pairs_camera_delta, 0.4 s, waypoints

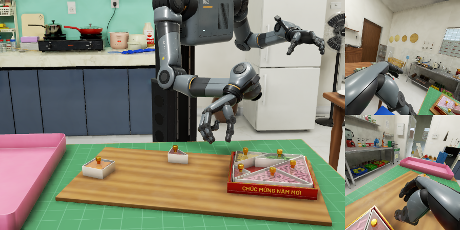R 136 64 1138, 7 97 -24, -98 2 -20, 32, tips 17 22 123, 26 71 125, 6 71 125, -13 41 66. L 521 -261 1558, -26 75 -61, -84 14 53, 96, tips 17 13 122, 29 -106 123, 6 -107 125, -18 -107 121. Base. Camera 512, -1 -96 -28

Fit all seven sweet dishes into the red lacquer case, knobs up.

R: position x=-119 y=-12 z=+114 rotation rx=-2.3 ry=-22.2 rz=-10.1 grip=+1 thumb thumb_x=+0 thumb_y=+0 thumb_z=+0 index index_x=+0 index_y=+1 index_z=+0 middle middle_x=+0 middle_y=+0 middle_z=+0 ring ring_x=+0 ring_y=+0 ring_z=+0 | L: position x=+0 y=+0 z=+0 rotation rx=+0.0 ry=-0.1 rz=-0.1 | base forward=+0 left=+0 turn_left=+0.0
